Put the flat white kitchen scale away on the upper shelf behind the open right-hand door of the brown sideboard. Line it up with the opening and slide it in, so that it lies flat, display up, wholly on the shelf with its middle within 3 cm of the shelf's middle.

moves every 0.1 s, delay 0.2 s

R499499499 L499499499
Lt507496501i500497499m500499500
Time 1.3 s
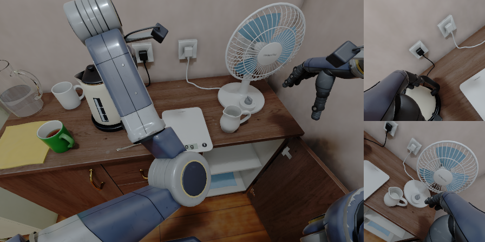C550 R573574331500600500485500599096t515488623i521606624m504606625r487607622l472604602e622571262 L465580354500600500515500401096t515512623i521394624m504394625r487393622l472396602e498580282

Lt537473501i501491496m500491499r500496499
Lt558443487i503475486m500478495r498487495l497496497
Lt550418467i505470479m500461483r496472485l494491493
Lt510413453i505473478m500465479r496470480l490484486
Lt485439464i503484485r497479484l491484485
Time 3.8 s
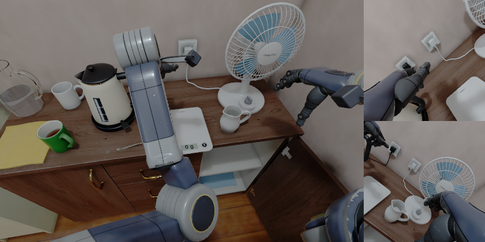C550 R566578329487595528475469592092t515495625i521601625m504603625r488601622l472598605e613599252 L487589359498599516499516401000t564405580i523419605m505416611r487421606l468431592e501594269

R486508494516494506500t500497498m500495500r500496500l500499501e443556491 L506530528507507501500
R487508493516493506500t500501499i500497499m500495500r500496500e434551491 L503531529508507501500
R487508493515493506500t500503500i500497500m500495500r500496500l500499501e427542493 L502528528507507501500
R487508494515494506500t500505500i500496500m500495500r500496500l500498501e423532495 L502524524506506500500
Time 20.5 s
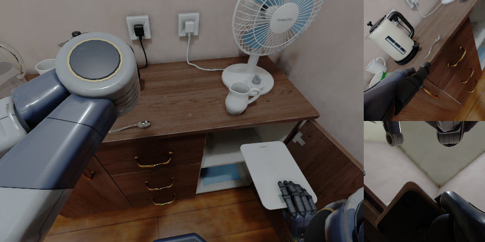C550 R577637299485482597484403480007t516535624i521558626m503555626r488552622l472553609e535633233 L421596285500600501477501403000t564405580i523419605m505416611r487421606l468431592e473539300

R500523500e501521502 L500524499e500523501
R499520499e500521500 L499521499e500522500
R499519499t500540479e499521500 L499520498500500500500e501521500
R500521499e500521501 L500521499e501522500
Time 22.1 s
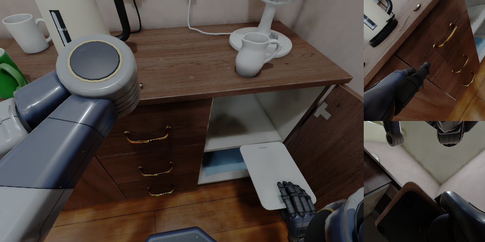C550 R577639299485482597484403480008t516534624i521558626m503555626r488553622l472553609e535633233 L421598285500600500477500403000t564405580i523419605m505416611r487421606l468431591e473539300

R500521499e500521500 L500522499e501522500
R500519500i498472486m501491496e499521499 L500520499e501521500
R500515500e498520498 L500516499e502519499
R500510499e497515498 L500511499e502515499
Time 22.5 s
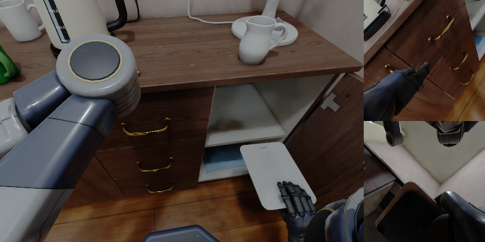C550 R577639299485482597484403480008t516534624i521558626m503555626r488553622l472553609e535633233 L421597285500600500477500403000t564405580i523419605m505416611r487421606l468431592e473539300

R500505499e499508499 L499507499e501509500
hold
R500500500
hold
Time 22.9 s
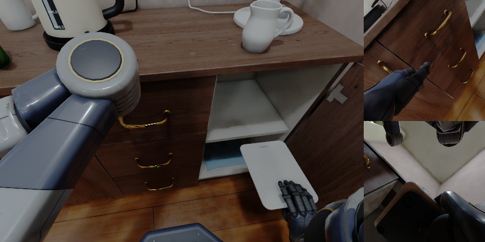C550 R577637299485482597484403480008t516534624i522558626m504555626r488553622l472553609e535631232 L421595285500600500477500403000t564405580i523419605m505416611r487421606l468431591e473537300

hold
R499499500
R499499504
R498500510
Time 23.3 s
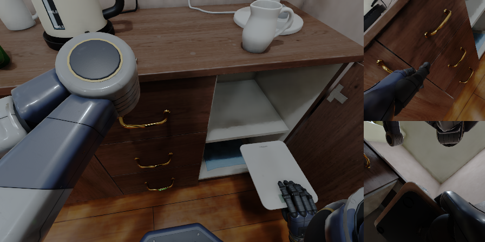C550 R577637299485482597484403480008t516534624i522558626m504555626r488553622l472553609e535631233 L421596285500600500477500403000t564405580i523419605m505416611r487421606l468431592e473538300

R497501519
R496501527
R495502534t500540479m501492496l501499500
R494502540
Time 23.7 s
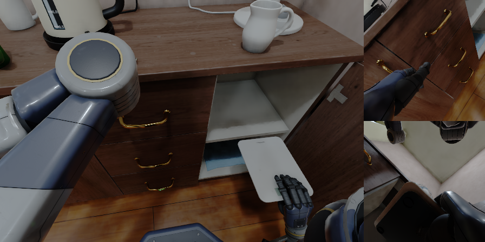C550 R576638307485482597484403480008t516534624i522558626m504555626r488553622l472553609e537632234 L421596285500600500477500403000t564405580i523419605m505416611r487421606l468431591e473538300

R493502542500499500500
R493502542r500492496l501497499
R493503540
R494503538
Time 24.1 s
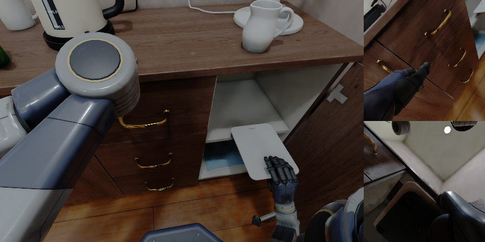C550 R573640326484483597484403480008t516534624i522558626m505556626r488553622l472553610e543634240 L421596285500600500477500403000t564405580i523419605m505416611r487421606l468431592e473538300

R495503534
R495504530
R495505525
R497505522
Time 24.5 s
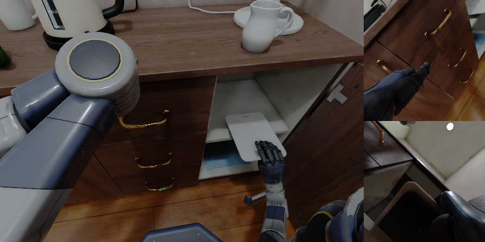C550 R571642342484483597484403480008t516534624i522558626m505555626r487552622l472552609e548635250 L421596285500600500477500403000t564405580i523419605m505416611r487421606l468431592e473538300

R497506517
R498506511
R499506505
R500504502
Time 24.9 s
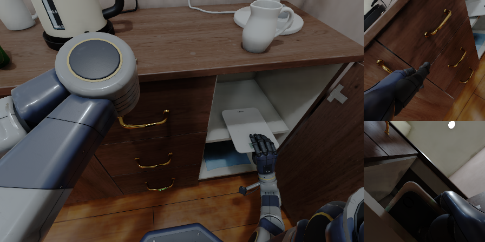C550 R569645350484483597484403480008t516534624i522558626m505555626r487552622l472552609e552634257 L421596285500600500477500403000t564405580i523419605m505416611r487421606l468431591e473537300

R500503501
R499502500500500500500t499531486i498479490m500495497r502494497l501500500
Rt499511496i499493497m500498499r501498499l501500500
R499501499t500499500i500501500m500501500r500501500l500501500
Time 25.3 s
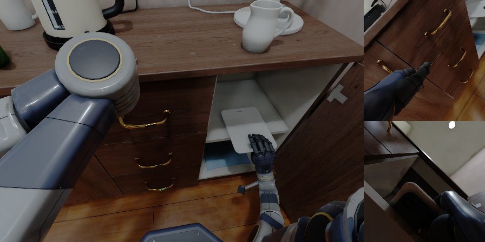C550 R570647351484482597484403480008t515534624i522558626m504556626r487552622l473552609e553634260 L421596285500600501477501403000t564405580i523419605m505416611r487421606l468431591e473538300

Rt500498500i499502500m500502500r499502500l499502500 L500500500
Rt500497500i500503500m500503500r499503500l499504500
Rt500496500i500503500m500504500r500504500l500505500
Rt500495500i500505499m500508499r501509499l500511500
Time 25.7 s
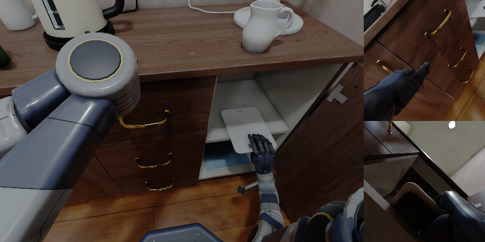C550 R569647351484483597484403480014t516531624i522561626m504558626r486555622l472554609e553634260 L421596285500600500477500403000t564405580i523419605m505416611r487421606l468431592e473538300

Rt500498500i499504499m500506499r501509500l500509500
Ri499502499l500507500
Rl501504500
Rt500501500i500499500
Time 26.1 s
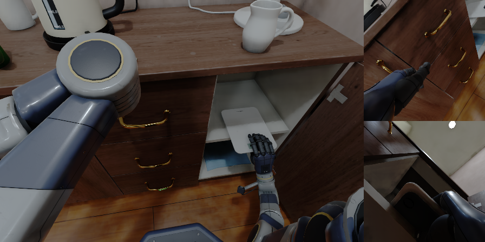C550 R569648351484483597484403480023t515528624i521566625m504565625r487565622l472565609e553634260 L421596285500600500477500403000t564405580i523419605m505416611r487421606l468431591e473538300

Rm500499500
hold
hold
R500499498498500501500t500499500i500501500m500502500r500502500l500502500
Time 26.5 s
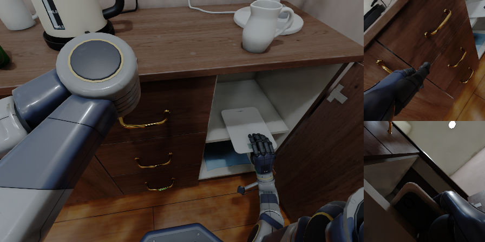C550 R569648351484483597484403480021t515529624i521565625m504565625r487565622l473567609e553634260 L421596285500600500477500403000t564405580i523419605m505416611r487421606l468431591e473538300

R501498495496500501500t500495500i500505500m500505500r500505500l500505500
R501497490492500502500t500494500i500506500m500506500r500506500l500506500
R502497486488500503500t500496500i500504500m500504500r500503500l500504500
R502496483486500504500t500494500i500505500m500505500r500505500l500506500
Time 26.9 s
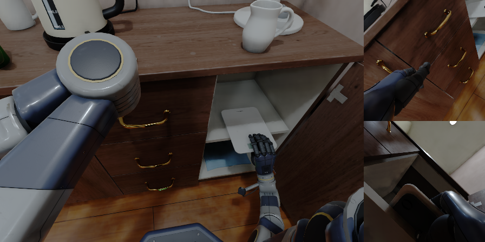C550 R570647348484490598486402487029t515525624i521569625m504569625r487570622l473571609e550634253 L421596285500600500477500403000t564405580i523419605m505416611r487421606l468431592e473538300

R503495481484501504500t500496500l500504500
R503494480483501504500t500496500i500504500m500504500r500504500l500504500
R503493481483501503500
R502493484483501501500
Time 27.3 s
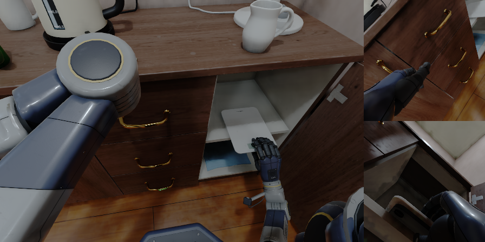C550 R571647341484513598492401512039t515520624i521574625m504574625r487575622l473577609e542633236 L421596285500600500477500403000t564405580i523419605m505416611r487421606l468431591e473538300

R502493486483501501500
R501493490483501500500
R500494495483500498500
R500494499483500498500
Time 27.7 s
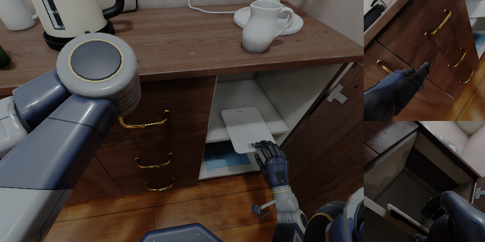C550 R572645335485539591494408538041t515519624i521575625m504575625r487575622l473578609e536629224 L421596285500600500477500403000t564405580i523419605m505416611r487421606l468431591e473538300

R500494501483500498500
R499494503486500498500
R499495504489501498500
R499496506493501498500
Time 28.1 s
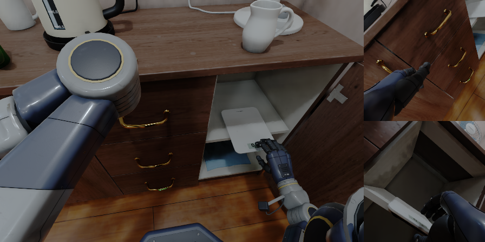C550 R572643335487561578491421560041t515519624i521575625m504575625r487575622l473578609e538627219 L421596285500600500477500403000t564405580i523419605m505416611r487421606l468431591e473538300

R499497508496500499500
R498497510
R498497512
R498497511
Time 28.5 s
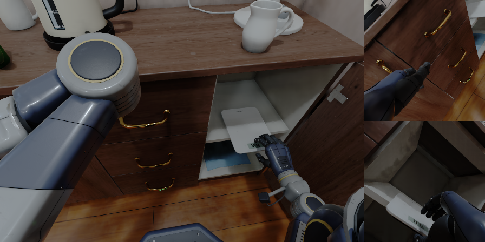C550 R571642338488567573490426566041t515519624i521575625m504575625r487575622l473578609e540628221 L421596285500600500477500403000t564405580i523419605m505416611r487421606l468431591e473538300

R498494512t500502500
R498493512t500504500
R497494513t500505500
R497495514t500506500
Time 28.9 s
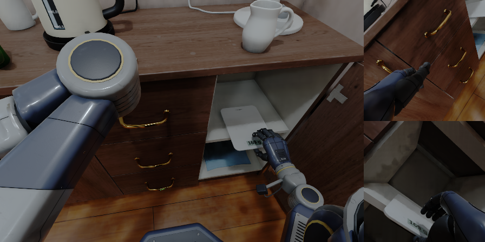C550 R571641343488567573490426566046t515515625i521575625m504575625r487575622l473578609e542630225 L421596285500600500477500403000t564405580i523419605m505416611r487421606l468431591e473538300

R497496516t500506500
R497498519t500507499
R496499521
R496499524t500507499
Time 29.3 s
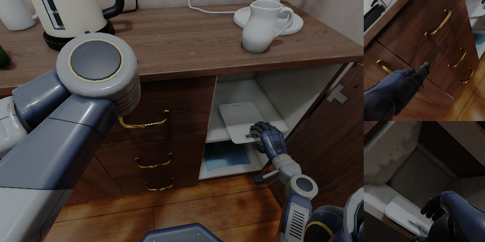C550 R569639351488567573490426566044t515516625i521575625m504575625r487575622l473578609e544632230 L421596285500600501477501403000t564405580i523419605m505416611r487421606l468431592e473538300

R496498527
R495499528
R495500528
R495499526
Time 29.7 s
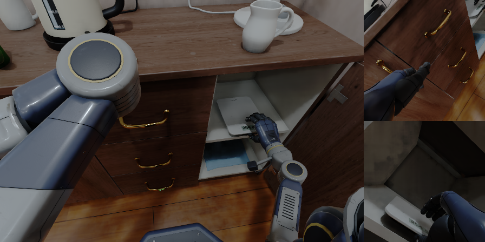C550 R567640363488567573490426566041t515519624i521575625m504575625r487575622l473578609e546634240 L421596285500600500477501403000t564405580i523419605m505416611r487421606l468431592e473538300

R496499524t501504500
R497499519
R498499514
R498499509
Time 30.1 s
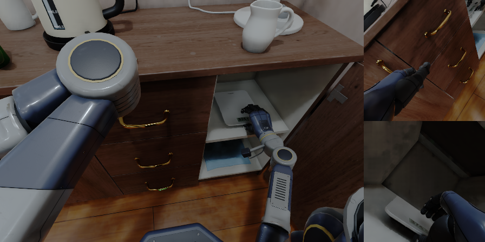C550 R566640373488567573490426566041t515519624i521575625m504575625r487575622l473578609e548635249 L421596285500600500477500403000t564405580i523419605m505416611r487421606l468431591e473538300

R499499505
R500499502
hold
Rt500503499
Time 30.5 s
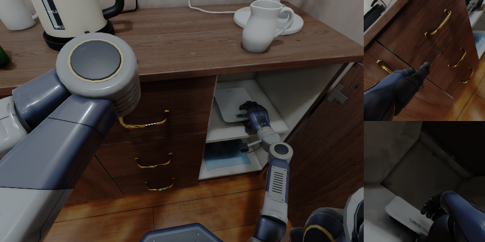C550 R565640376488567573490426566041t515520625i521575625m504575625r487575622l473578609e548635251 L421596285500600500477500403000t564405580i523419605m505416611r487421606l468431591e473538300

hold
Rt500502499r500501500
R500498497t500501500
R501497493t500499500i500502500m500502500r500502500l500502500
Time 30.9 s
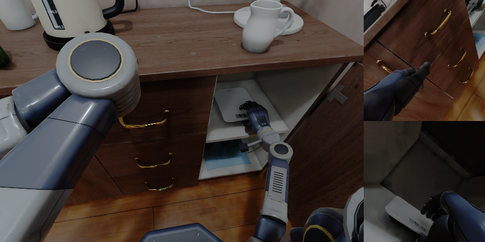C550 R565640376488567573490426566041t515520624i521575625m504575625r487576622l473578609e548635251 L421596285500600500477500403000t564405580i523419605m505416611r487421606l468431591e473538300

R502496486t500499500r500502500
R503495479t500497500i500504500m500504500r500504500l500504500
R504494471t500496500i500504500m500504500r500504500l500504500
R505493465t500495500
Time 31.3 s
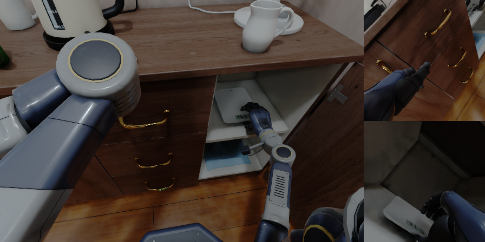C550 R566638371488567574490426566045t515518624i521577625m504578625r487578622l473580610e547635246 L421596285500600500477500403000t564405580i523419605m505416611r487421606l468431591e473538300

R506491460t500492500i500506500m500506500r500506500l500504500
R507489457t500496500i500503500m500503500r500503500
R507489456500500500500t500492500i500508500m500508500r500508500l500508499
R506490457t500497500i500503500m500503500r500503500l500503500
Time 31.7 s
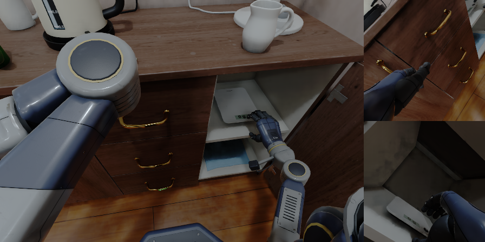C550 R569635353489567574490426566058t515510624i521583625m504583625r487584622l472585610e544633232 L421596285500600500477500403000t564405580i523419605m505416611r487421606l468431591e473538300

R505491462t500492500i500508500m500508500r500508500l500506498
R505493469t500497500i500503500m500503500r500503500l500502499
R503495478t500494500i500505500m500505500r500505500l500505498
R502497486i500503500m500503500
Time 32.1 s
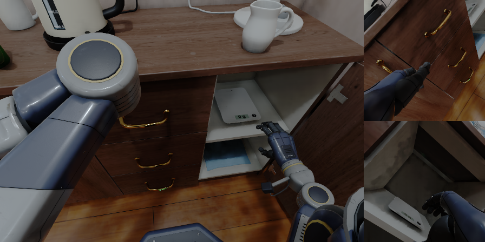C550 R571631337489567574490426566072t515504624i521590625m504591625r487591622l473590609e540628220 L421596285500600500477500403000t564405580i523419605m505416611r487421606l468431591e473538300

R501498494
Rt500499500
hold
hold
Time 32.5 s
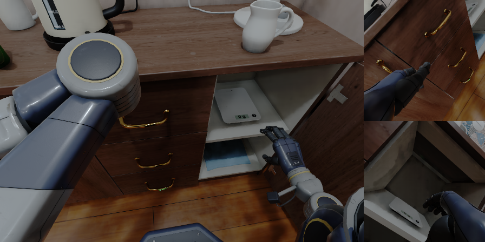C550 R572630333489567574490426566078t515500624i521593625m504593625r487593622l473593608e538627218 L421596285500600500477500403000t564405580i523419605m505416611r487421606l468431592e473538300

hold
hold
R501500500
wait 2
R500500499
hold
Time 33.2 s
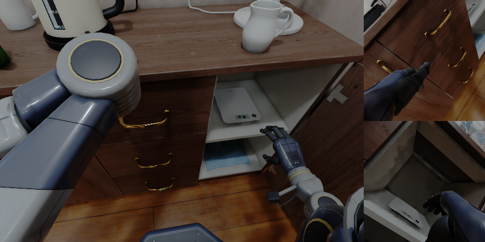C550 R572630333489567573490426566078t515500624i521593625m504593625r487593622l473593608e539627218 L421596285500600500477500403000t564405580i523419605m505416611r487421606l468431591e473538300

hold
hold
hold
hold
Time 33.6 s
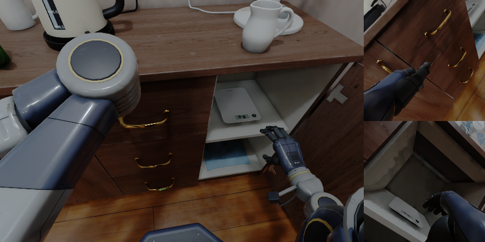C550 R572630333489567573490426566078t515500624i521593625m504593625r487593622l473593608e539627218 L421596285500600501477501403000t564405580i523419605m505416611r487421606l468431592e473538300

hold
hold
hold
hold
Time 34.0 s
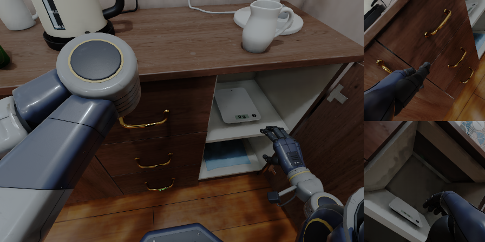C550 R572630333489567573490426566078t515500624i521593625m504593625r487593622l473593608e539627218 L421596285500600500477501403000t564405580i523419605m505416611r487421606l468431592e473538300

done
